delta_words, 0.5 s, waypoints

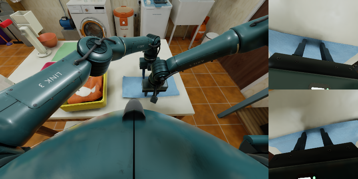R 90 462 295, -2 99 15, -100 -1 -4, 45. L 85 462 422, 1 99 -13, 100 0 5, 45. Base. Head 0 55. Camera 1357, 0 82 57, 100 0 0

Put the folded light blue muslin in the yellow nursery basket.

R down 3 tipaway 0 close 8 L down 4 near 1 tipaway 0 close 8 B500500500 E500500
